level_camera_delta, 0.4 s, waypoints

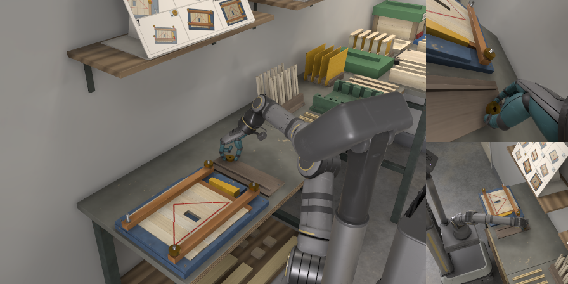R 52 786 1156, 0 100 0, -100 0 3, 15, tips 13 20 105, 13 59 106, 5 37 62. Base. Camera 807, 0 53 85, 100 1 0

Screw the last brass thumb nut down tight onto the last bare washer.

R500486501500501500485t501516496i502484496m500500496 B500501500
